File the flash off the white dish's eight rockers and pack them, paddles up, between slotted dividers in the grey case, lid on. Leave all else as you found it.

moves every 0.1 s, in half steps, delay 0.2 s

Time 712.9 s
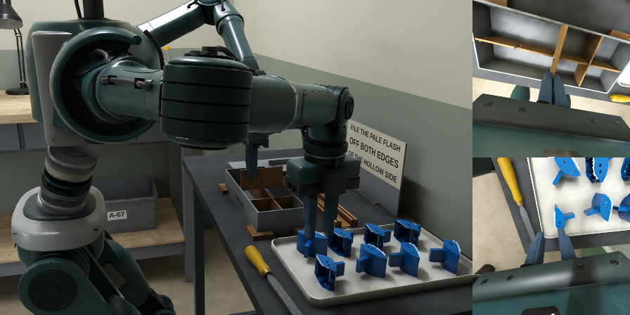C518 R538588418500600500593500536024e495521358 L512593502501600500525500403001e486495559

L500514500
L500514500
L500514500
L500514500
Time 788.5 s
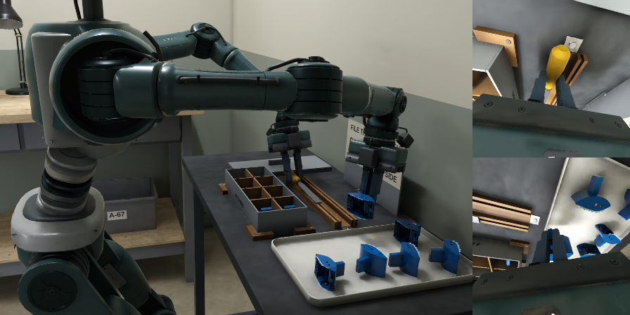C518 R570595471495599489580498439007e531528417 L542609539516593466597493525018e476519586

R466496564552438469500
R466494559559440472500
R467492557564442477500
R467494557567442483500
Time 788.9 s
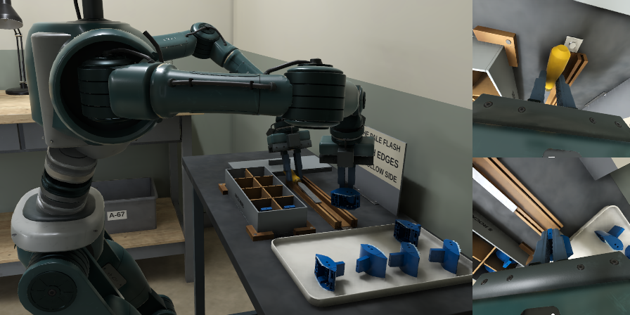C518 R563594485514596524598491480007e528530403 L542609539516593466597493525018e476519586

R469494554569444490500
R473496549570450497500
R477496545568456501500
R477500545568464505500
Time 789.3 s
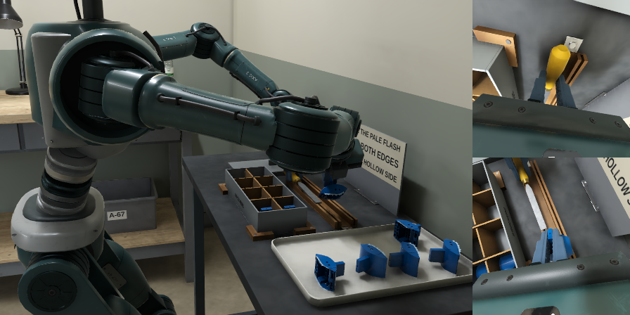C518 R556593497501572570598484515007e523543391 L542609539516593466597493525018e476519587

R476504546569470508500
R479512541559480510500 L499508502
R485518533547490508500
R491520520528498506500
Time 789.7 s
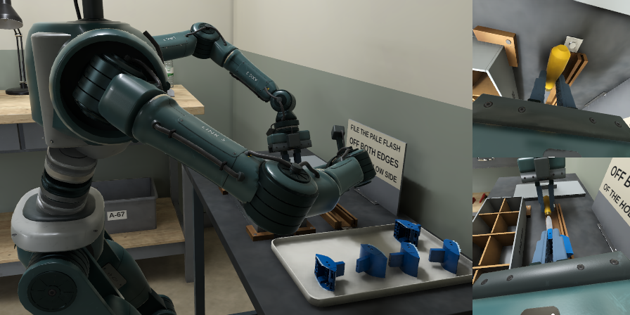C518 R550594506480532593594480528007e516566396 L542609539516593466597493525018e476519587

R495518511514500502500
R498512504
hold
hold
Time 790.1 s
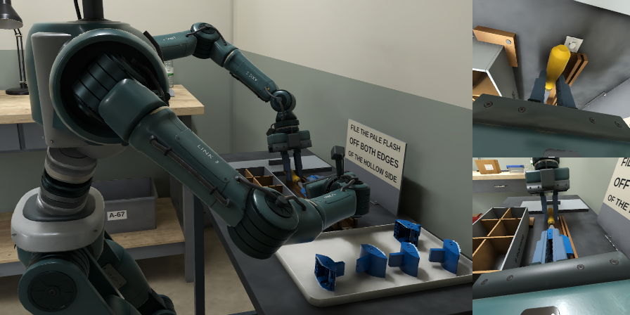C518 R549597509478518596594478526007e512574400 L542609539516593466597493525018e476518586

hold
L499510502
R502504501
R504508502
R504512502
R502512501
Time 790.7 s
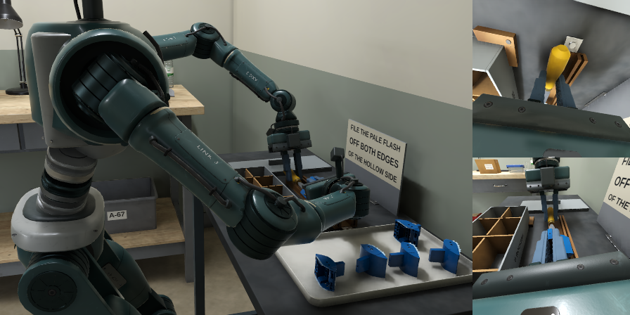C518 R549598509478518596594478526007e512574401 L542609539516593466597493525018e476519586

R500512500
R500514500
R502502501
hold
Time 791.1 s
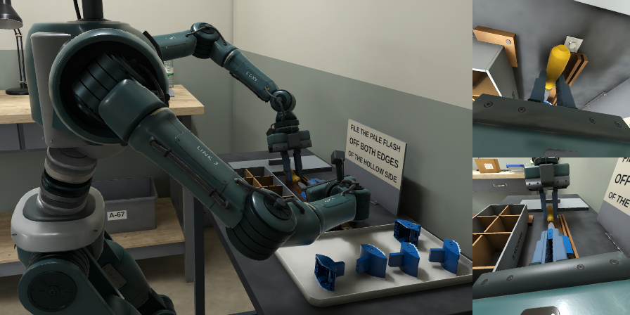C518 R549599509478518596594478526007e512575401 L542609539516593467597493525018e477519586

hold
R500502500
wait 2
R500502500499500502514
hold
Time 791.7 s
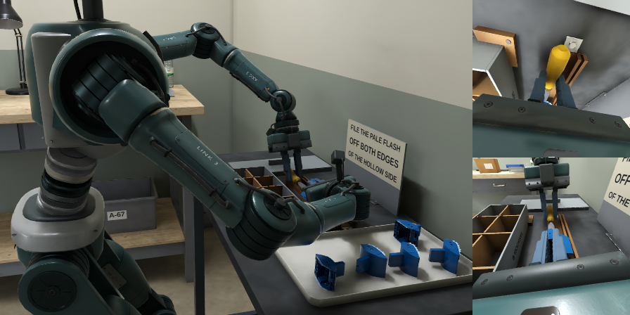C518 R549599509478518596594478526007e512575401 L542609539516593467597493525018e477518586

hold
hold
R501498503496500498500
R502500501486502496500
